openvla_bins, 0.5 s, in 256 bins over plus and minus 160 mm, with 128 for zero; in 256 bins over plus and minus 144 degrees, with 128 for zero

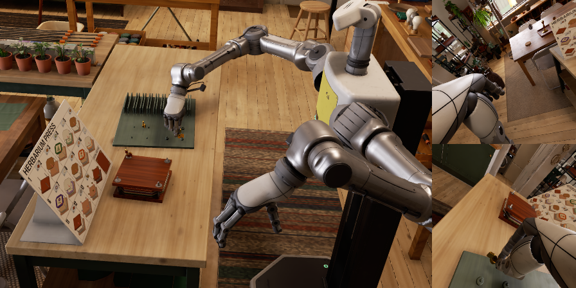R -155 -45 1937, -6 83 56, -29 52 -80, 0, tips 17 42 134, 18 57 136, 7 48 68, -11 45 61. L 65 173 1009, -5 83 56, 96 -10 25, 104, tips 9 10 133, 25 -112 135, 6 -113 135, -11 -113 131. Base. Camera 1107, 6 -83 -55

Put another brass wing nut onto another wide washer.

127 126 122 128 128 128 0 128 128 128 128 128 128 128 128 128 128 129 128 128 128 128 128 128 128 255 128 128 128 128 128 128 128 128 128 128 128 128 128 128 128
